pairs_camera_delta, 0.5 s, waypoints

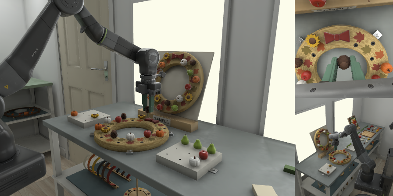R 3 48 999, 0 97 23, 73 16 -67, 26. Base. Camera 384, 0 -97 -23

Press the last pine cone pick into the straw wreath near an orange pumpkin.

position x=+70 y=+29 z=-41 rotation rx=+0.0 ry=+0.1 rz=-0.3 grip=-10
